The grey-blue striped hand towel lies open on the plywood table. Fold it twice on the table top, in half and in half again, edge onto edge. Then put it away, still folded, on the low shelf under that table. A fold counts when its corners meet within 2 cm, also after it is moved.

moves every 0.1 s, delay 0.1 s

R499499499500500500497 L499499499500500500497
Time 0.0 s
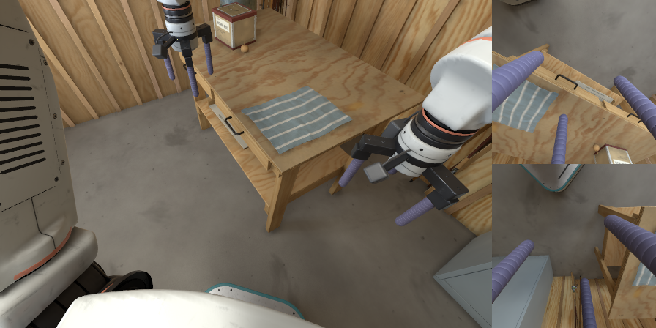C554 R568596305500600500403500526116e640526238 L464593394500600500403500526116e456496301

R500500504501501501500 L502500499500499499500
R502502511502503502490 L508502498501497498489
R504504523504506504500 L516504497501494496500
R505506536506508506491 L524506496502491493490
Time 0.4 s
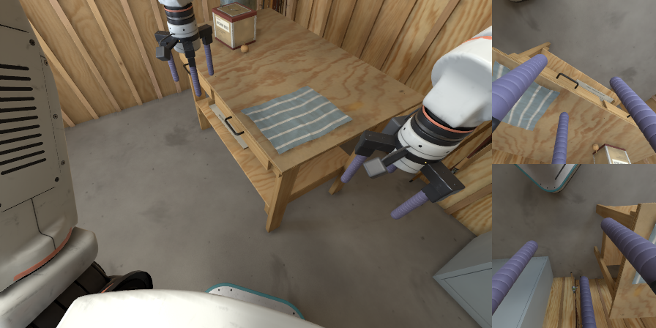C554 R568597308498600502404497529106e640527239 L466594394502600501403502522105e457496301

R507507544507510507500 L529508497503489491500
R508508548508512508492 L531509496503488491491
R508508550509512508500 L532509495502488491500
R508508550509512508492 L532509495502487490491
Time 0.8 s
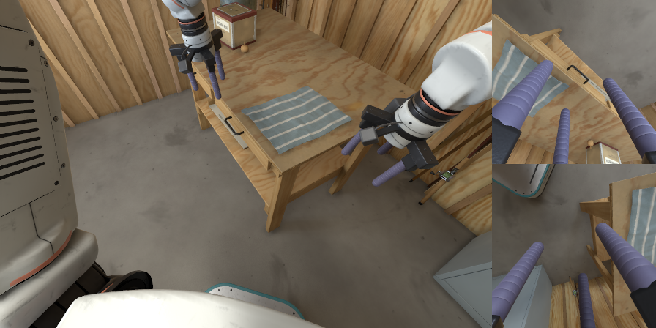C554 R572601328488598513411483543089e641532243 L479598393514599506401514506086e458495299

R508508550509512508500 L532509496503487490500
R508508550509512508492 L531508496503488490491
R508507550509512508500 L531508496503488490500
R508507551509512508492 L531508497503488490491
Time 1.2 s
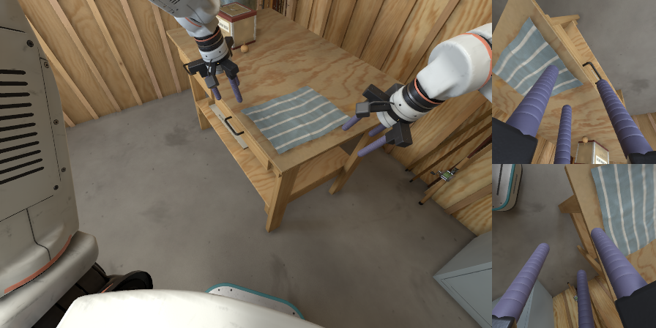C554 R575605351480594528423467555073e642537250 L494602391527595514405528487067e460494297

R508507551510512508500 L531508497502488490500e508501500
R508506550510512508492 L531508496502488490491e508502500
R509506550509512508500 L532508496503488491500e505502501
R509507550509512508491 L531508497503487491491e503502502
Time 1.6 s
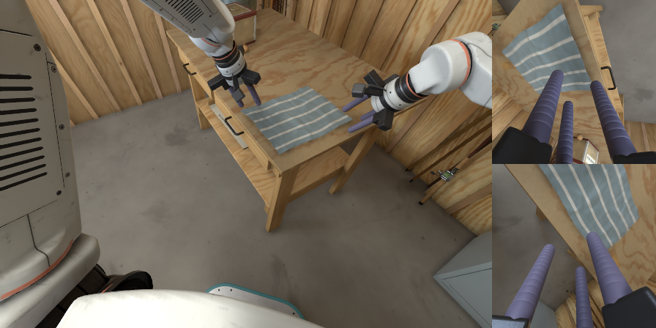C554 R579608373475587543439451563056e641542258 L508607390536590523414542471049e463494296

R508506551510512508500 L530508496503487490500e503503504
R509506551510512509492 L530508496503488490491
R509506550509512509500 L530507497503488490500
R509506550509512508493 L530508497503488490492
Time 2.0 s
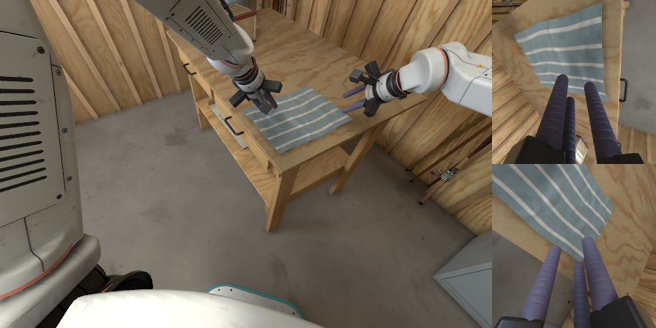C554 R584612396473577558458437565039e638549267 L522611389543583534428555458030e464495296

R508507548509512507500 L528509497502489491500
R508508544509511507500 L526511497502489491500
R506513534507508506500 L521514497502492493500
R503519522505506504500 L512520498502495496500
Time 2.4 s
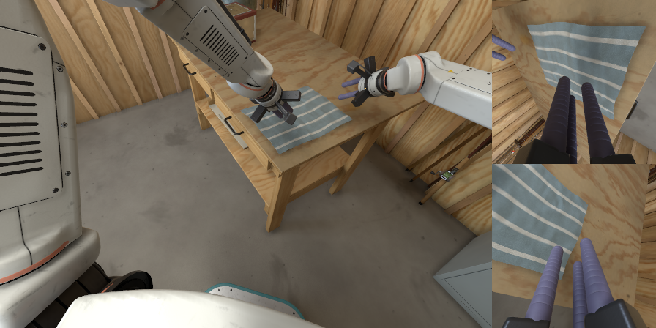C554 R588616416476567570476426563032e633556277 L535616388547576545444565448022e460498303

R501523511 L505524499501497497500
R499525503 L501526499500499498497
R499522500 L499521499500500499497
R499514499 L499515499
